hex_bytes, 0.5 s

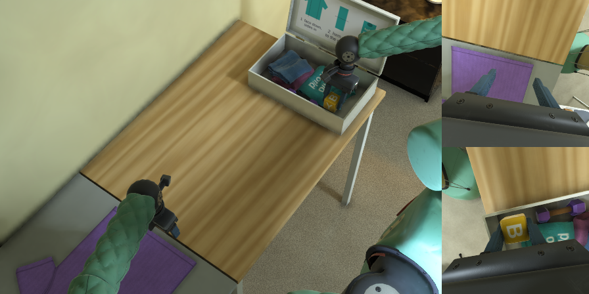R 311 1569 1291, -16 97 -20, -79 -1 61, 45. L -219 1489 794, 11 98 14, 80 0 -60, 79. Base. Camera 1670, -3 81 58, 100 4 0

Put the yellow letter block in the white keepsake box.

8077D78277FF8007F5A5F80080080080080080048B800800800
